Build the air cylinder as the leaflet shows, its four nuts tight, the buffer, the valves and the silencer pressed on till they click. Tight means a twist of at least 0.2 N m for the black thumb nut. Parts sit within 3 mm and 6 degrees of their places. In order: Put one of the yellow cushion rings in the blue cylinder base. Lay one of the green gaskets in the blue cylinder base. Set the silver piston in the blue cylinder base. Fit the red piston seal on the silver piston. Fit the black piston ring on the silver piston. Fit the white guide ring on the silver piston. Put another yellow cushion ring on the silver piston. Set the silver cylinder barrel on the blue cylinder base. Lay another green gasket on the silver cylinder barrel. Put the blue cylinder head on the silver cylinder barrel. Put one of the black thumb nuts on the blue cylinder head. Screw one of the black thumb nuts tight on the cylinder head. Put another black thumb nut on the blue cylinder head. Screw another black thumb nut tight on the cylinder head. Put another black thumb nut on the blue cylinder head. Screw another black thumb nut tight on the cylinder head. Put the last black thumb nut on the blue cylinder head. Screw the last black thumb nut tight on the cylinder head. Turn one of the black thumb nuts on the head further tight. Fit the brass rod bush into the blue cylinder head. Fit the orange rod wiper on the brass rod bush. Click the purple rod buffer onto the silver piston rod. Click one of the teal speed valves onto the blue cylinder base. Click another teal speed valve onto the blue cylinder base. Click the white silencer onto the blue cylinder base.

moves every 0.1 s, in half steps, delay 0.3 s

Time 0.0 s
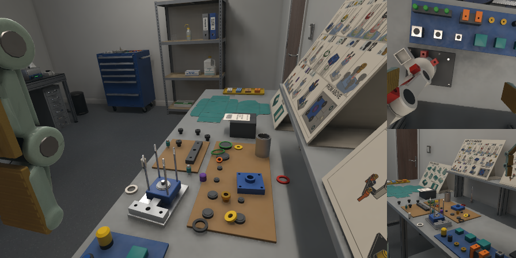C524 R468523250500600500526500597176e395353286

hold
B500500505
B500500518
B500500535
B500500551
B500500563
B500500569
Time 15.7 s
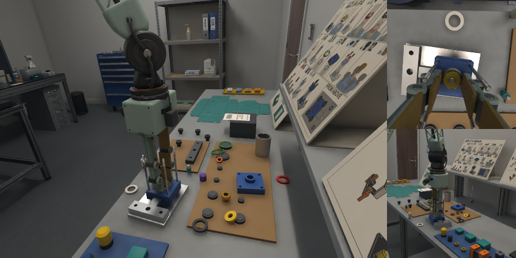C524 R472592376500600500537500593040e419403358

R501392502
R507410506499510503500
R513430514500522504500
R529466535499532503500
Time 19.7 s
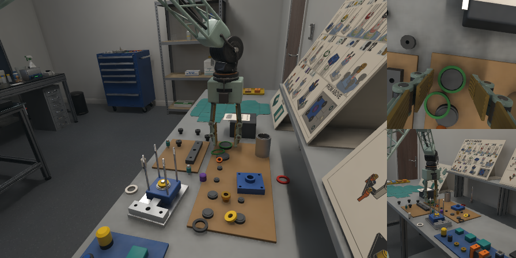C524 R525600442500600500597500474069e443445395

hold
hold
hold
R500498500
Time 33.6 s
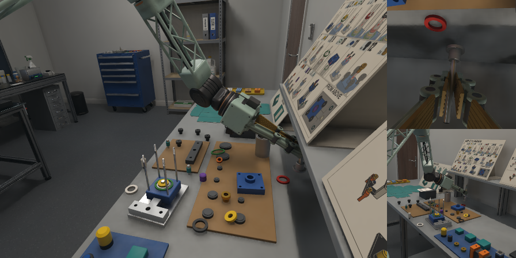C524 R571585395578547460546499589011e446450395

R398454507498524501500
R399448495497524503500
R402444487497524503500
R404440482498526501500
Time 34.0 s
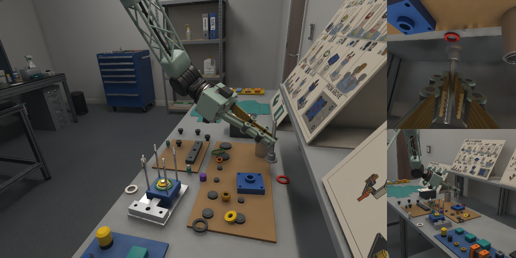C524 R549578399573547449558499582011e435441403

R407440478498526501500
R406440477498524501500
R406440477499524503500
R403444475496524502500
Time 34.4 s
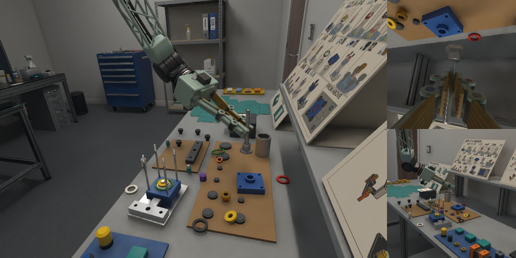C524 R531568396566547441567499574011e424430405

R401452474496526502500
R398466473496526502500
R395476471499526503500
R394488469498524501500
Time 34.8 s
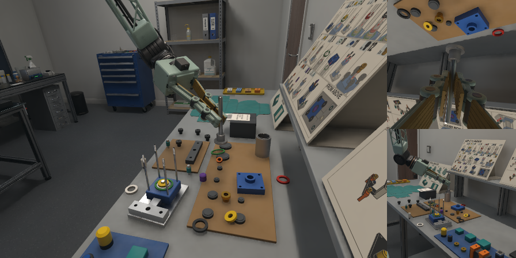C524 R509555391556547432578499563011e412418404

R392496470498524501500
R397504472497524503500
R410504475497522503500
R435502481499518503500
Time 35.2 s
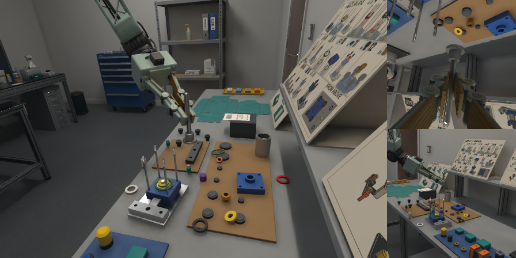C524 R488550384547547425585498552011e404411403

R459502488499512503500
R482502495
R493502499
hold
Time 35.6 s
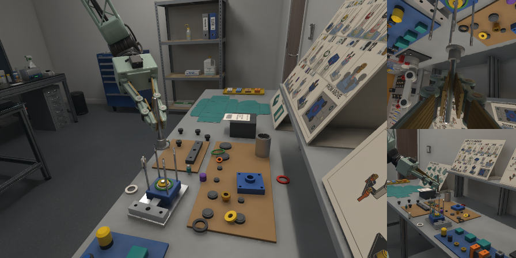C524 R472551380539546420590498543011e399409405

hold
R501512502
R503528501
R503552501
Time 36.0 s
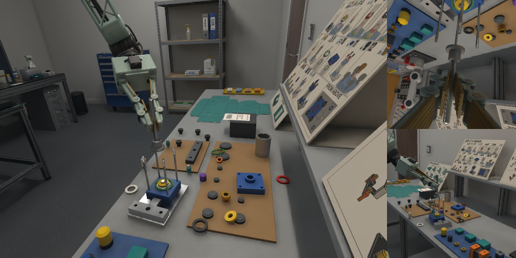C524 R470551379535547419592500540011e399409405

R500568500
R500578500
R498576501
R499568503
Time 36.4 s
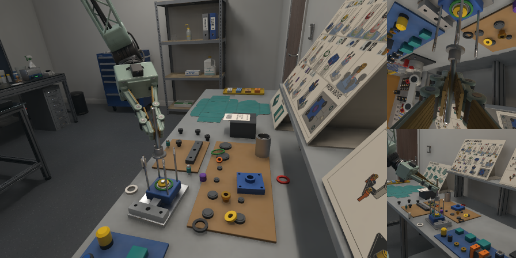C524 R470559379535546419592500540011e402413408

R501560502
R500544500
R499528498
R498512501
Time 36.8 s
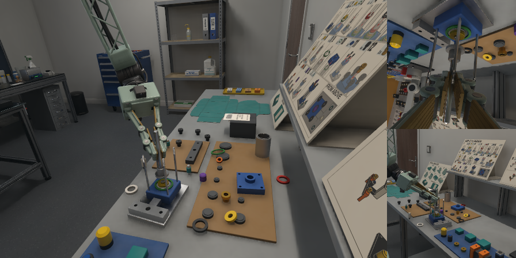C524 R470574380536546418592500540011e409425416

hold
hold
R500500500
R500500500502500499514
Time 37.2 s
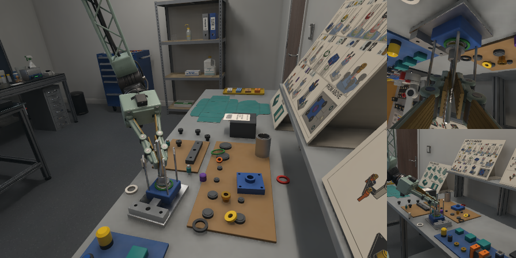C524 R470579379536546419592500540011e411429418

R500500500502500499509
hold
hold
hold
hold
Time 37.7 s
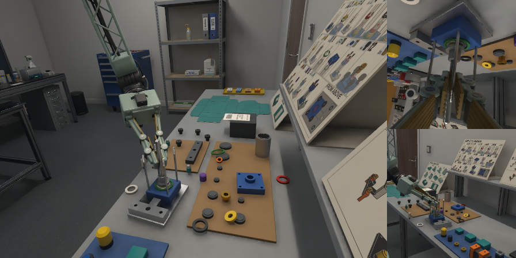C524 R470579379536547419592499540012e411429418

R500482500
R500460500
R500428500
R500406500
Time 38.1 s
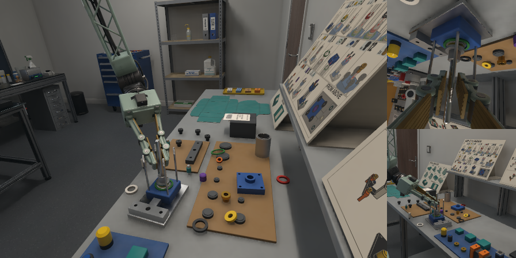C524 R470579379536547419592499540020e411429418

R499396498
R502404499499498503500
R514430502502492505500
R530458504503484507533
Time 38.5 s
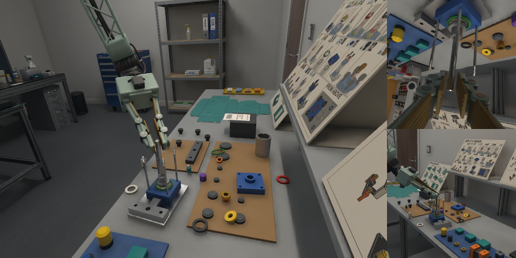C524 R470563380536548420591499541020e405419412

R558496507507478510500
R581524510508476512500
R595540512509474511500
R601544514511472510500
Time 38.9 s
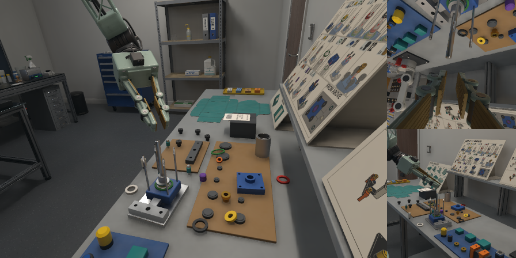C524 R474551380540552424588502548022e397406402

R603544515514470511500
R606544516517468512500
R603542515517468512500
R603542515516468510500
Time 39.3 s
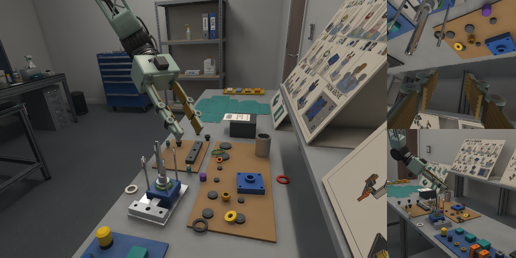C524 R494559383546560435578507562053e404408397

R604544517516468510500
R603544515518468510500
R603542515518468510500
R603542515518468510500
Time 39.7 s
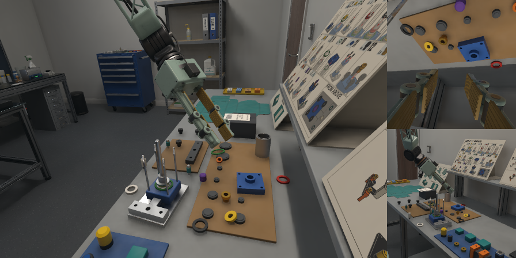C524 R515568386550570450564509576053e414411390

R603542515516468510500
R602546513516468510500
R592548509518470510500
R576552503517472508500
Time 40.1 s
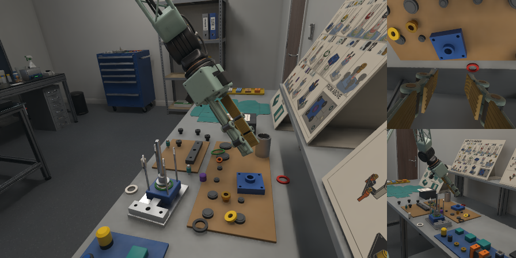C524 R536577389551579466548507588053e426417383

R552542499513480505500
R530530499509486500500
R513514501
hold
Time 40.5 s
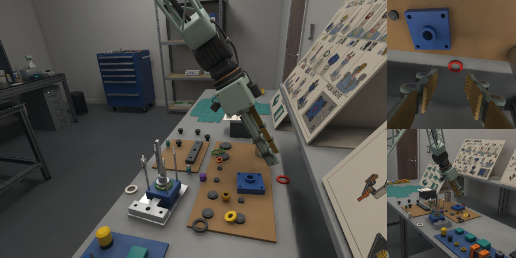C524 R553587391548586482531503595053e438426376

R502500499502498499500
hold
hold
R505518498
